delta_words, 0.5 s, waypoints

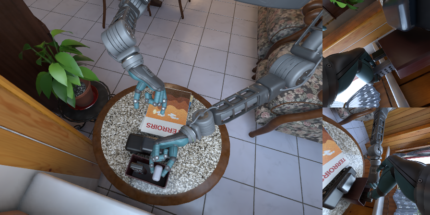R -29 451 233, -12 78 -61, 97 -4 -25, 50, tips 15 3 124, 15 91 126, 6 44 74, -10 41 65. L 2 531 49, -29 9 -95, 96 2 -29, 8, tips 12 -31 124, 15 -65 125, 6 -45 63, -10 -43 55. Base. Camera 1135, 2 89 46, 100 -2 0

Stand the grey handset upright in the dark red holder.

R right 0 close 1t499499500i500500500m500500500r500500500 L right 3 up 1 away 5 tipaway 0 open 6t500506500i500495500m500500500r500500500 B500500500
